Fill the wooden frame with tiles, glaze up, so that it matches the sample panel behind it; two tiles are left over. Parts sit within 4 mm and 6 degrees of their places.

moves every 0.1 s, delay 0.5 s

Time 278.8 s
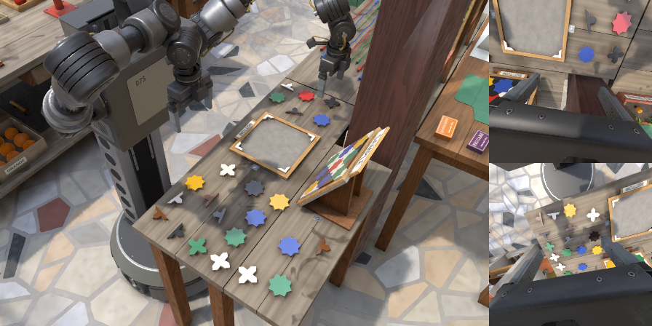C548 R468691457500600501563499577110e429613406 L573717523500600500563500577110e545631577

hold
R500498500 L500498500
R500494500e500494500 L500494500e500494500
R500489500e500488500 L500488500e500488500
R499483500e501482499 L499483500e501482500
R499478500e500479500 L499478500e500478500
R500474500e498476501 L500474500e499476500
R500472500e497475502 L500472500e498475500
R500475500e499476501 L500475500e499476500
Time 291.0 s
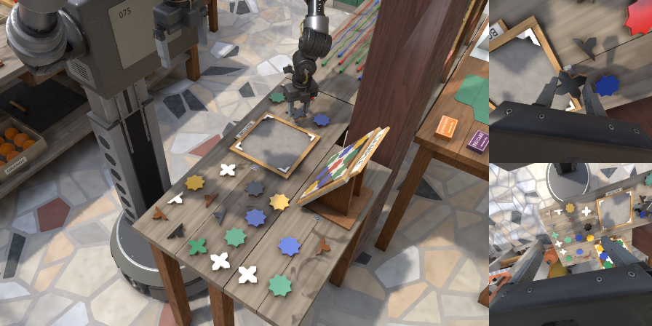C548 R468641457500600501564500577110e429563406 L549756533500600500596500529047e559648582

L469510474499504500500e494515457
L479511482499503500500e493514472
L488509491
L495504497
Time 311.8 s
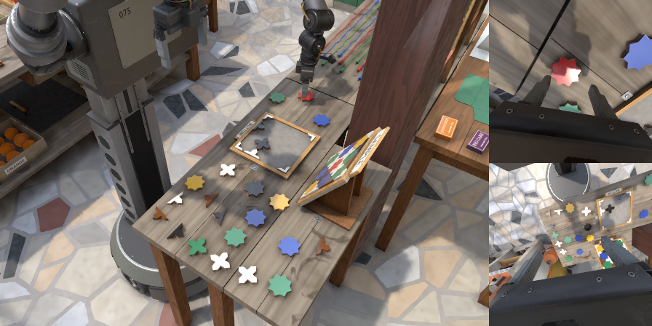C548 R468641457500600501564499577110e429563406 L563761574499600500482500402072e545645611

L500506500
L500513500e506504491
L500515499
L501511499
L500507500
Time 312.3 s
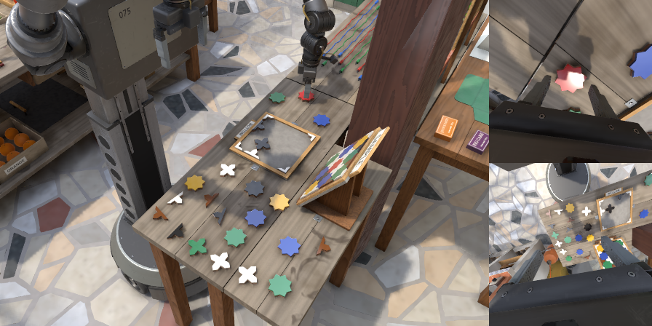C548 R468641457500600501564499577110e429563406 L564763576500600500483500401072e545646611

L499504500
hold
hold
hold
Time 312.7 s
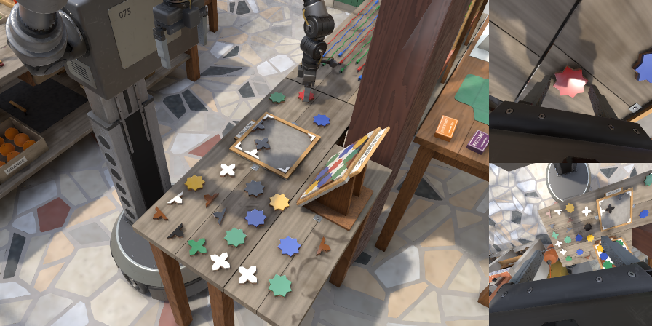C548 R468641457500600501564500577110e429563406 L565767576500600500483500401072e547647608

L500500500500500500476
hold
hold
hold
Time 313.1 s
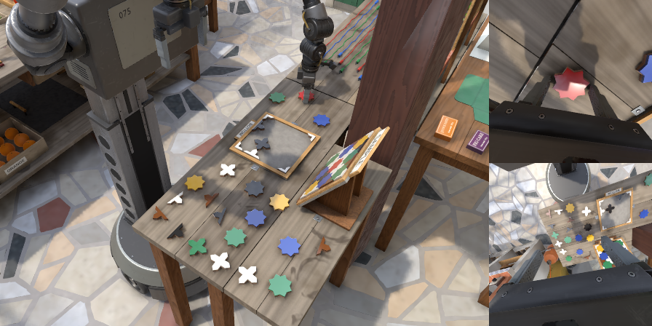C548 R468641457500600501564499577110e429563406 L564769576500600500483500401072e547649607

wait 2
L500496500
L500490500
L497483494
L492478485
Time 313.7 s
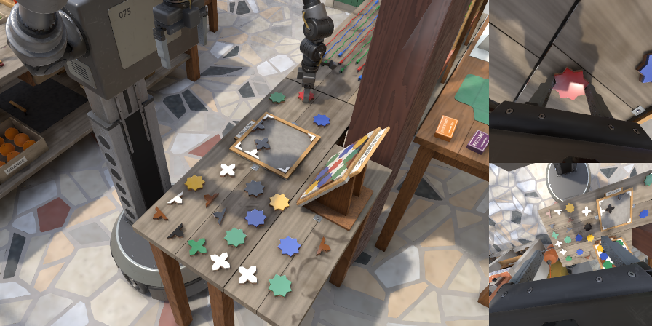C548 R468641457500600501564499577110e429563406 L564769576500600500483500401060e547649607

L486477473
L480481461501501500500
L476487452
L475492449500501501500
L474494449500501501500e520507462
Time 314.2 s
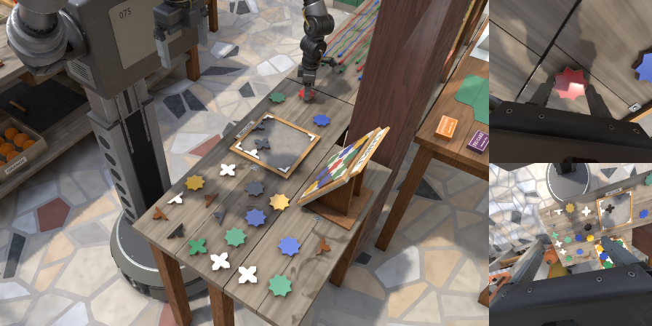C548 R468641457500600501564500577110e429563406 L564766575500600500483500401060e546647609

L474496450e520509456
L474498449500502500500e519511451
L473501449e517513448
L474502449e514513445
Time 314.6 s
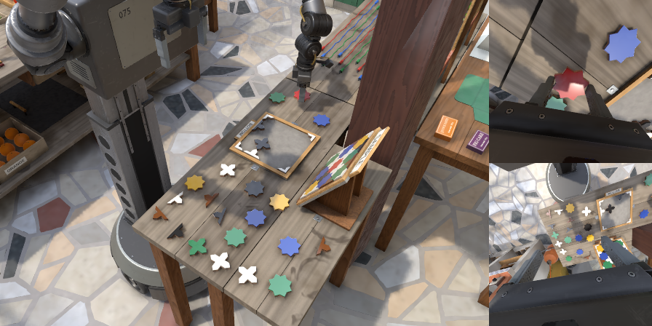C548 R468641457500600501564500577110e429563406 L557758561501600500483501402060e549646605

L474504449500501500500e510515441
L476506452e506515444
L478508458500501500500e502514449
L483510467500501500500
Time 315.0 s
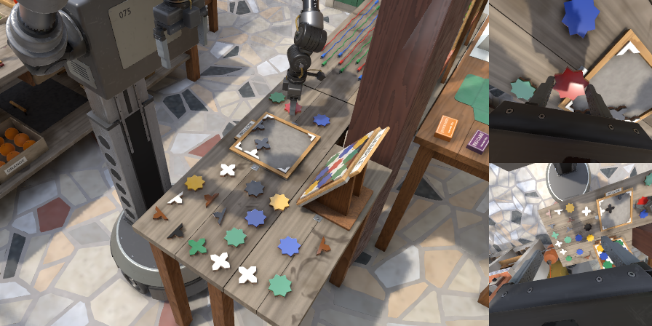C548 R468641457500600501564500577110e429563406 L546756540500600500481500402060e557650588

L489511478
L493509488
L497505496
hold
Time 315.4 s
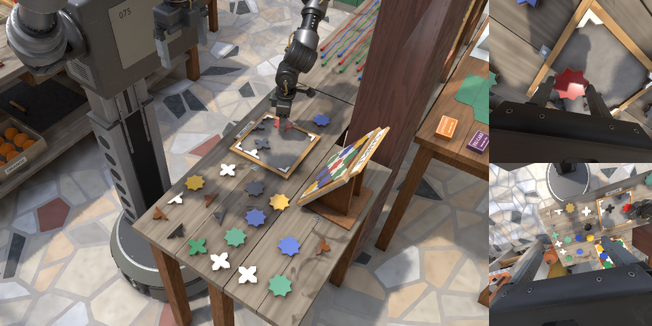C548 R468641457500600501564499577110e429563406 L536758520500600500480500402060e561656565

hold
hold
hold
L500501499
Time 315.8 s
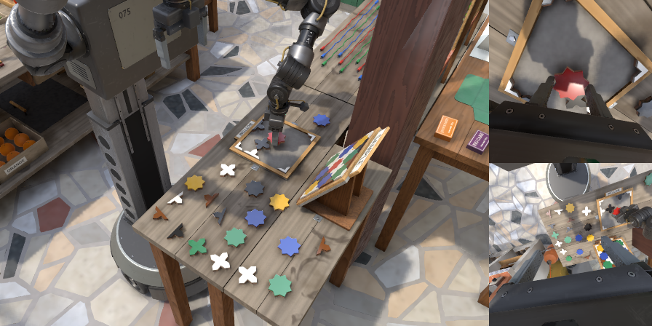C548 R468641457500600501564499577110e429563406 L530762509500600501479501402060e560661552

L500503500
L500504500
L500504500
L500505500
L500505500
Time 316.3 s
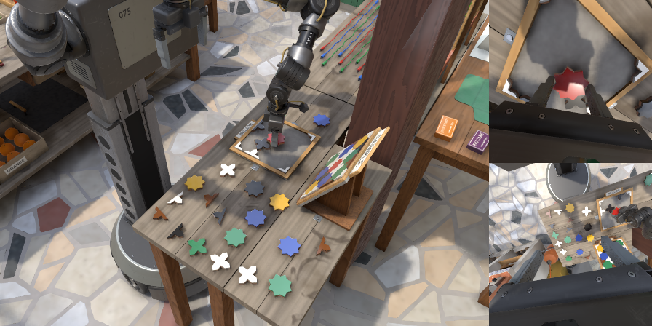C548 R468641457500600501564499577110e429563406 L530762509500600500479500402060e560661552

L500505500
L500505500
hold
L499502500
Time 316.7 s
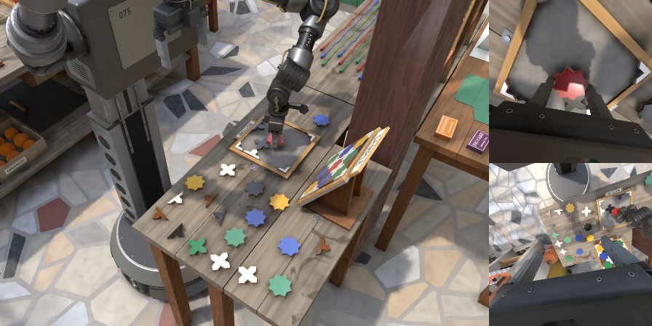C548 R468641457500600501564499577110e429563406 L530764509500600500479500402060e560662552

hold
hold
hold
L500500500500500500510
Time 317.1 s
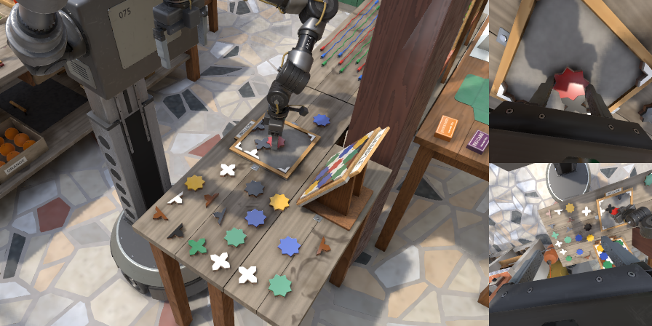C548 R468641457500600501564499577110e429563406 L530767509500600500479500402060e559663552

L500500500500500500507
hold
hold
L500495500
L500488500
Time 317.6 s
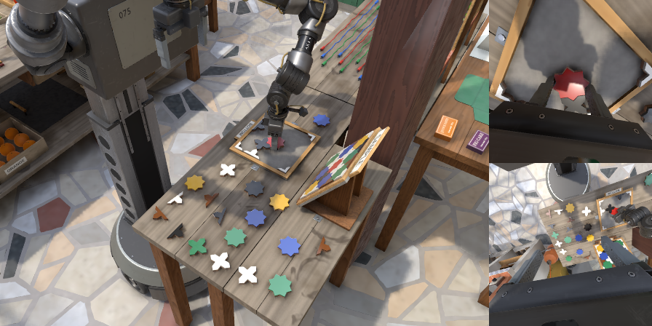C548 R468641457500600501564499577110e429563406 L530767509500600500479500402060e559664552

L506482504499498500500
L516480511499493500500
L528481520500487500506
L540486527500480500500e503478538
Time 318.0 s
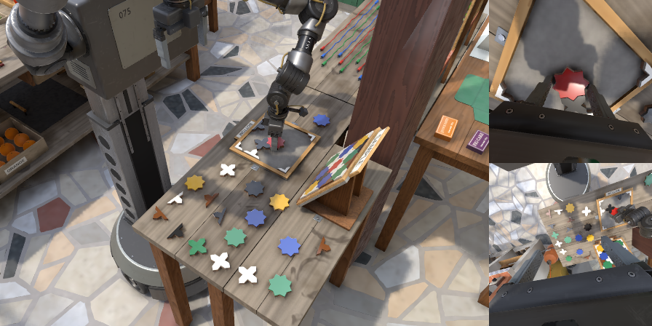C548 R468641457500600501564499577110e429563406 L530767509500600500479500402067e559664552

L546492532500476500500e500481543
L548496534500475500500
L548499533500475500500
L549502533500474500500
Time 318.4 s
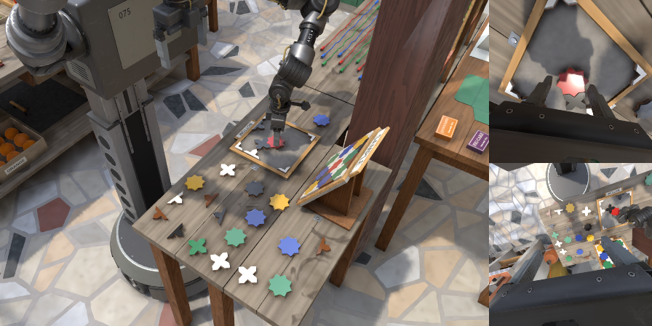C548 R468641457500600501564499577110e429563406 L533761511500600500483500402067e561659556

L545505531500474500500
L541508528500474500500
L532511522500479500500
L521513514500486499500
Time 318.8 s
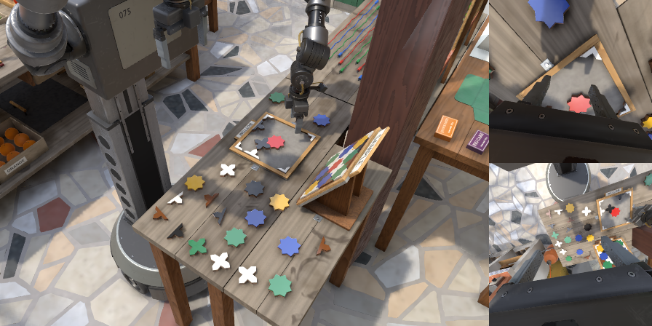C548 R468641457500600501564499577110e429563406 L550757523500600500513500401073e561652572

L511511507501492499500
L504506503
hold
hold
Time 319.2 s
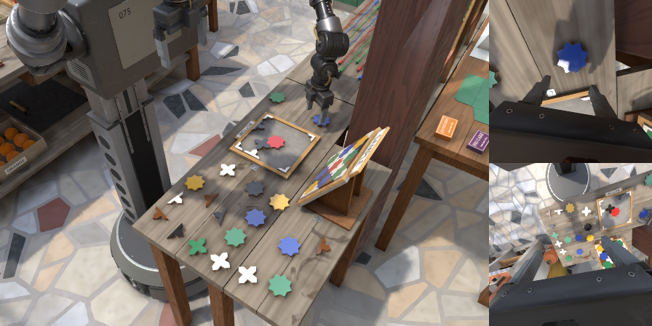C548 R468641457500600501564499577110e429563406 L569759536500600500548500413073e558651583

hold
L499506500
L499512499
L499514499
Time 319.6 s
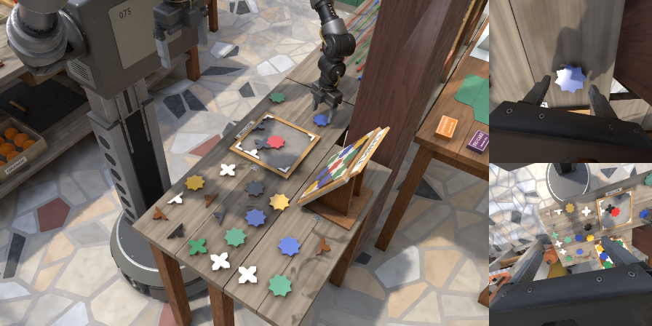C548 R468641457500600501564499577110e429563406 L575763540500600500560500420073e558654583

L500512500
L500508500499500500500
hold
L500501500
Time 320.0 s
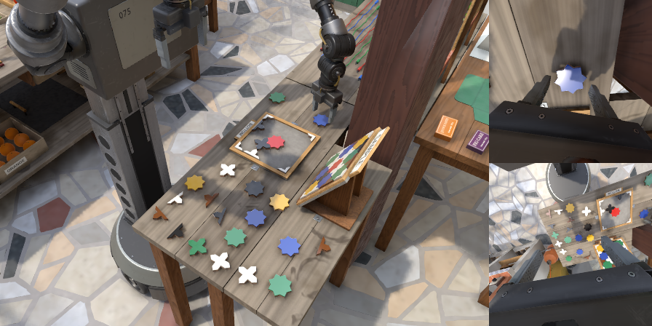C548 R468641457500600501564499577110e429563406 L575763540500600500560500420073e558654583

L500500500e502496497
L500500500500500500475e502496497
Le500500500
hold
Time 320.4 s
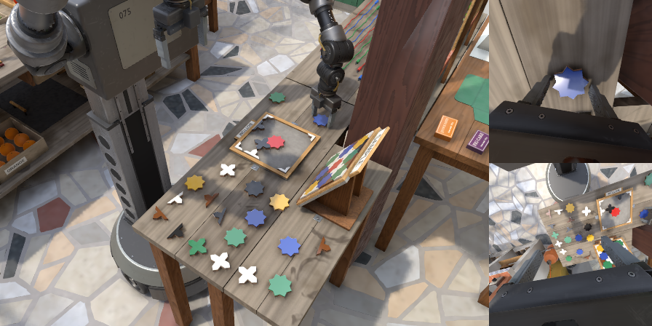C548 R468641457500600501564499577110e429563406 L575769539500600500560500420073e558657581

hold
hold
hold
L499496500
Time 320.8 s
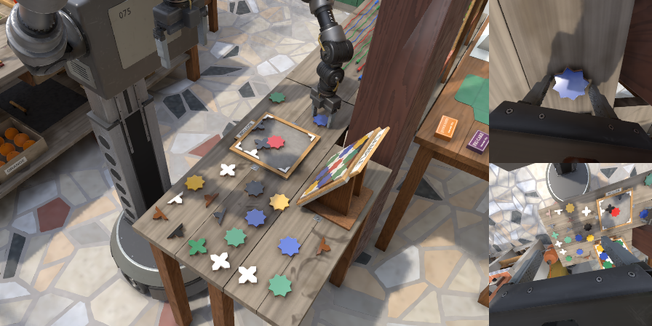C548 R468641457500600501564499577110e429563406 L575769540500600499560500420073e558656581

L499490500
L496482497
L488475494500501500500
L475474488500502500500
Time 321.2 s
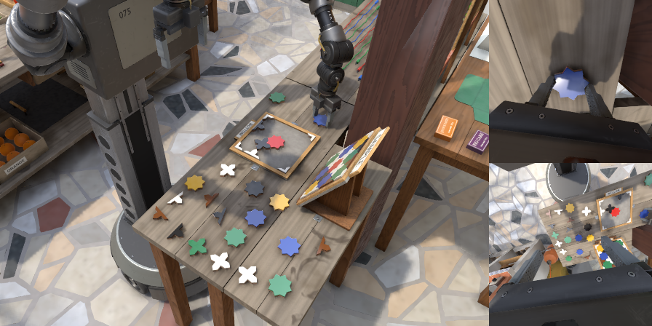C548 R468641457500600501564499577110e429563406 L575769540500600499560500420060e558657581

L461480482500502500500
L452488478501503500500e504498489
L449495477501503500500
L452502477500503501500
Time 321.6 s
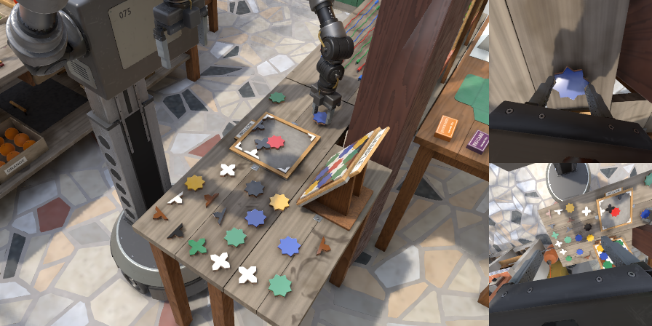C548 R468641457500600501564500577110e429563406 L574764539500600499560499420060e558655582

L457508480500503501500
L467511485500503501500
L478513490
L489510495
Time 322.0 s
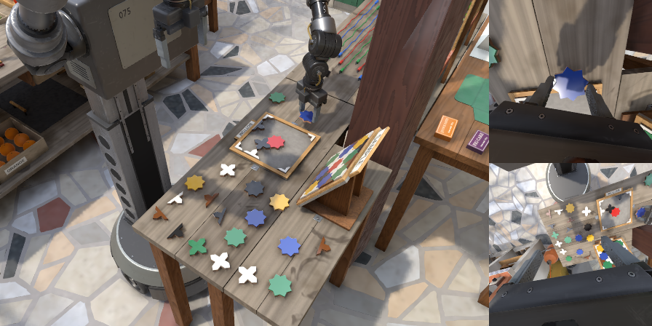C548 R468641457500600501564500577110e429563406 L558757532501600500557499418061e558652583

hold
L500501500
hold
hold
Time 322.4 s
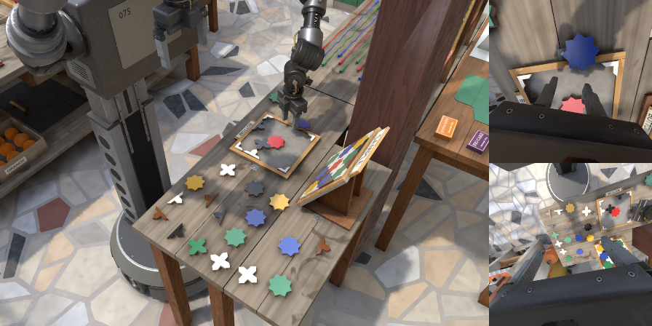C548 R468641457500600501564499577110e429563406 L542760524500600500554500416048e560657574

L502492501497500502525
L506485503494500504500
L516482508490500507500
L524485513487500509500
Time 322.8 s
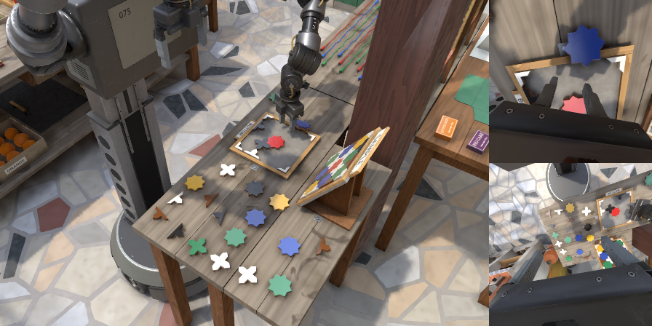C548 R468641457500600501564499577110e429563406 L541762524500600500554500416048e559659572

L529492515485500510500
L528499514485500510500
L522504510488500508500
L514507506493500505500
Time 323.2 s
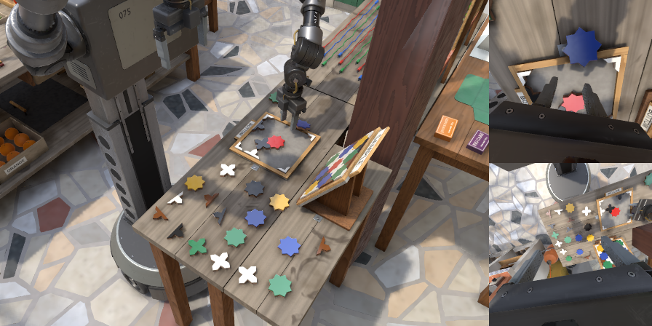C548 R468641457500600501564499577110e429563406 L542758524496600495554498416048e559657577

L506506502
L501502501499500500500
hold
hold
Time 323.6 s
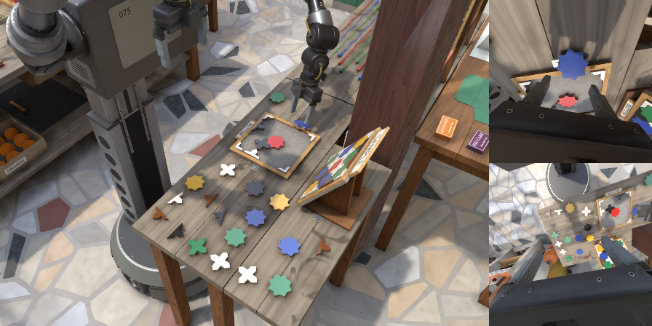C548 R468641458500600501564499577110e429563406 L553756530482595475555489417073e554652594

L500500500
L500505500
L499514499
L498520499
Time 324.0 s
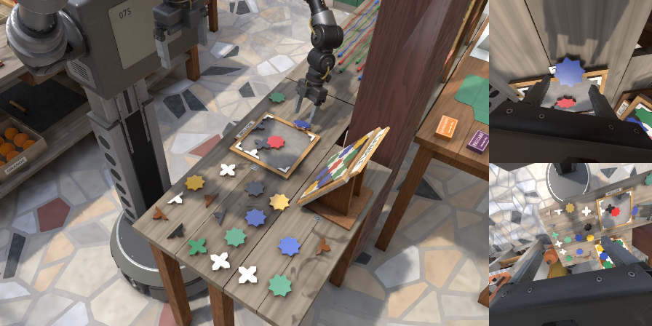C548 R468641457500600501564499577110e429563406 L556758531480594471555486417073e553653596

L499519499
L500514500
L500508500
L500504500
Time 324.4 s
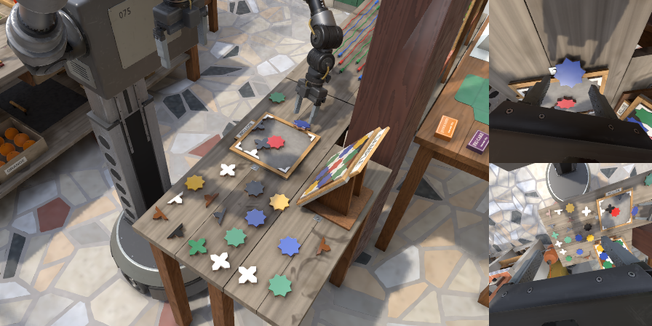C548 R468641457500600501564499577110e429563406 L556759531480594471555486418073e553653596

hold
hold
L499499500500500500475
hold
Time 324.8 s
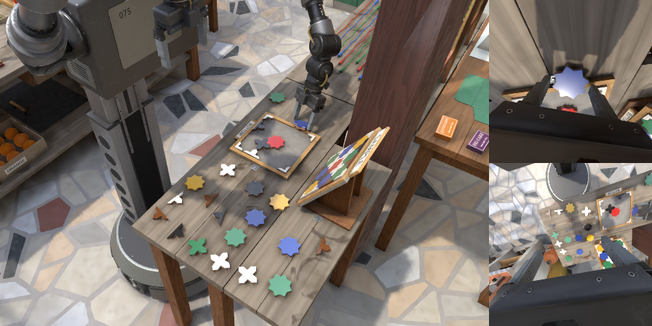C548 R468641457500600501564499577110e429563406 L555766531480594471555486418073e553657593

hold
L500500500
L500499500
L500494500
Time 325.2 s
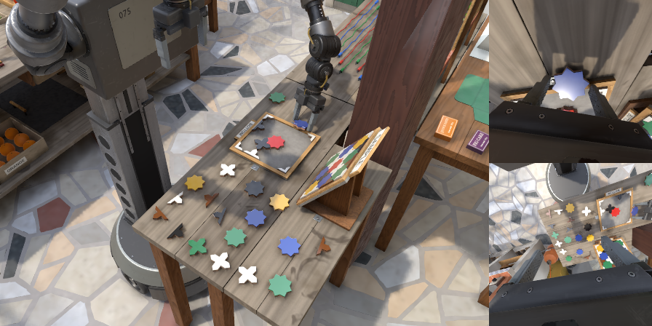C548 R468641457500600501564499577110e429563406 L556766531480594471555486418073e553658593

L499488500501500499500
L494484497503500498500
L486485492506500496500e505491494
L478490488510500494500
L473495486513500491500
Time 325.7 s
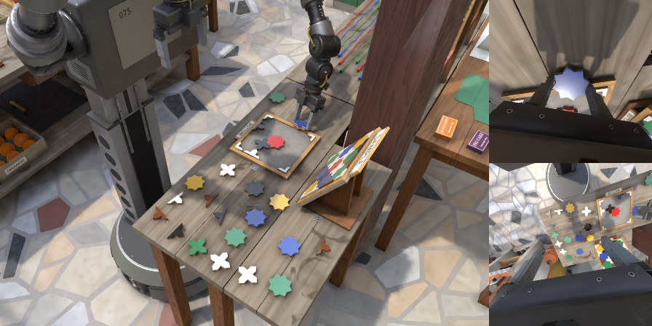C548 R468641457500600501564499577110e429563406 L555766531480594471555486418061e553658593

L474501487515500490500
L478504489515500490500
L485506492511500492500
L491507495507500495500
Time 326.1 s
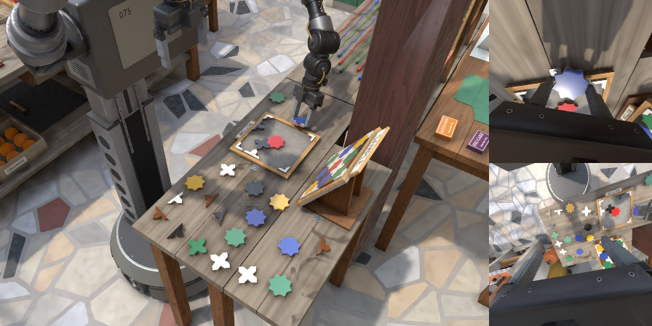C548 R468641458500600501564500577110e429563406 L553761530483595475555488417061e554655593

L495505499
L498502500
hold
hold
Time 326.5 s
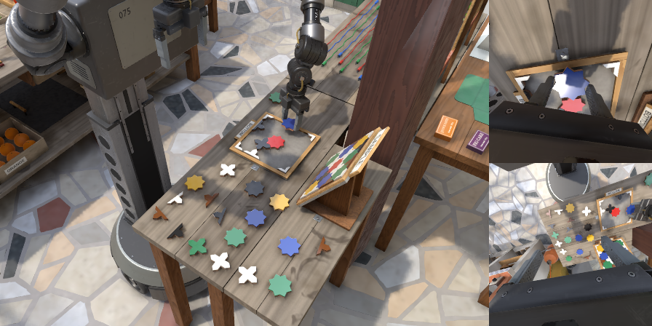C548 R468641457500600501564500577110e429563406 L543761525495600494554497416061e558657579

hold
L499500499
L499502500
L499504500501501500500
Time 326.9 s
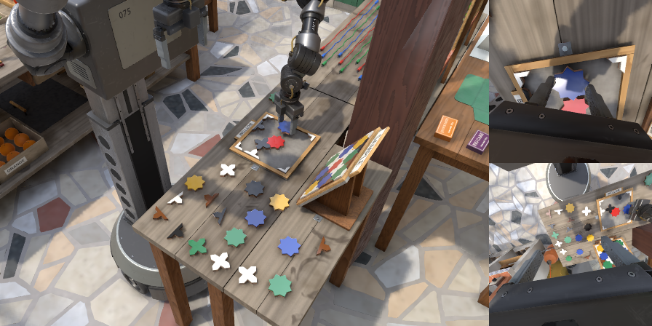C548 R468641457500600501564499577110e429563406 L540763524500600500554500416061e559660572

L499505500
L500505500
L500505500
L500505500
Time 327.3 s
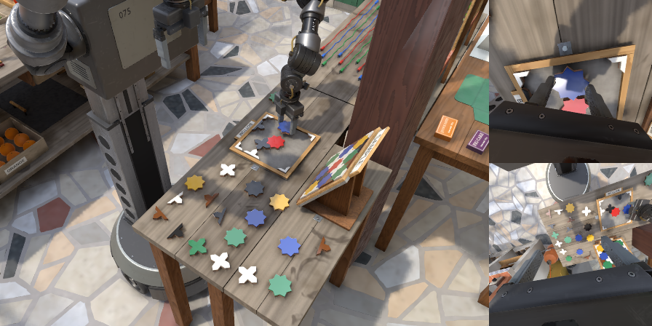C548 R468641457500600501564499577110e429563406 L540763523500600500554500416061e559660572

L499504500
L500504500
hold
L500501500
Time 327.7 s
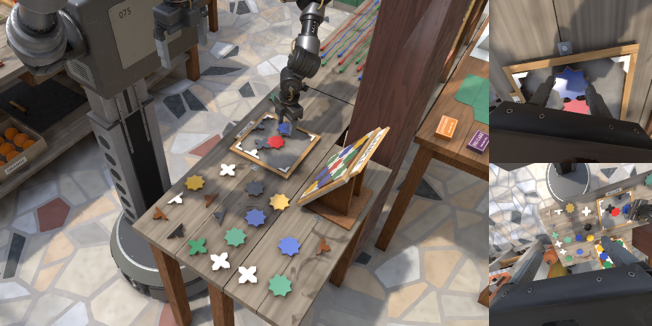C548 R468641457500600501564499577110e429563406 L540765523500600501553501415061e559661571

hold
hold
L500500500500500500510
L500500500500500500507
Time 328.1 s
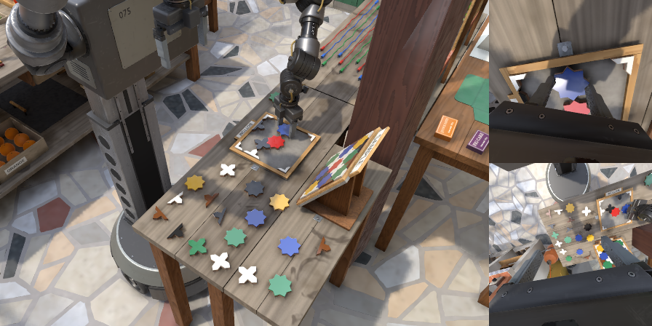C548 R468641457500600501564499577110e429563406 L540767524500600501553501415061e559662571

hold
hold
L500496500
L500488500
L499482506
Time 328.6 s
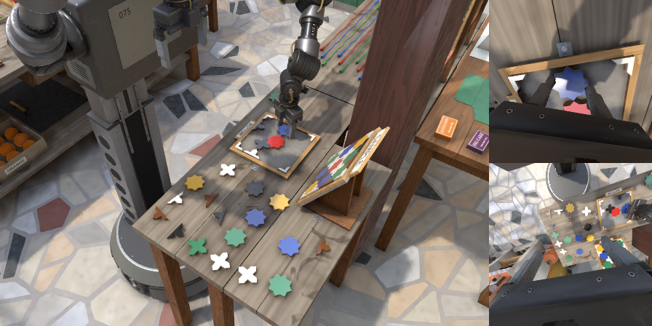C548 R468641457500600501564499577110e429563406 L540767524500600500553501415063e558663571

L497479517
L496482532500499500505
L496486544
L494492553500499500500
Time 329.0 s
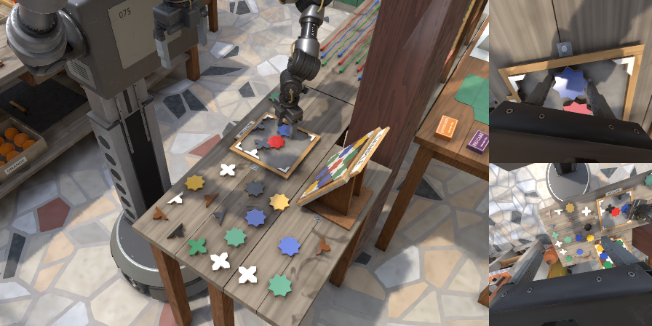C548 R468641457500600501564499577110e429563406 L540767524500600501553501415068e559662571

L494496556500499500500e481484554
L494500555
L494502553500499500500
L494505550500498500500
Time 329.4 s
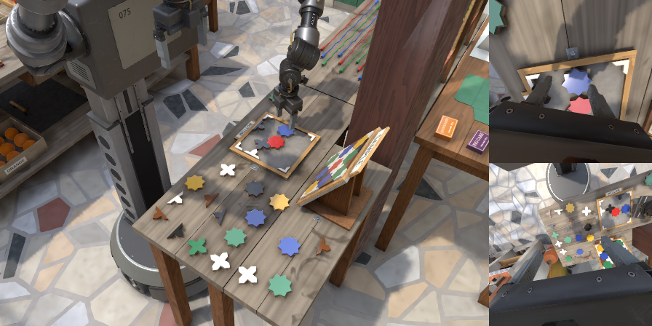C548 R468641457500600501564499577110e429563406 L539759530500600500554500416068e558657579

L495508544
L496511534
L498513523
L499510512
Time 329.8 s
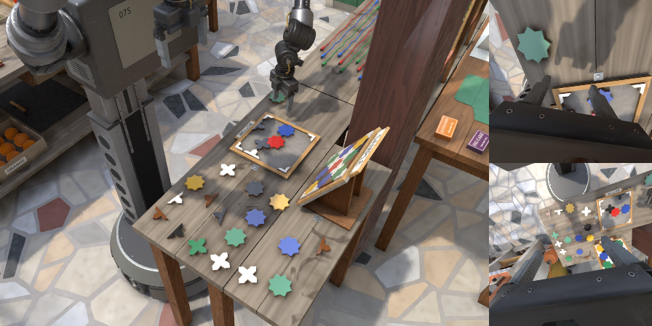C548 R468641458500600501564499577110e429563406 L537757552500600500555500416073e551651600

L500505504
L500501500
hold
hold
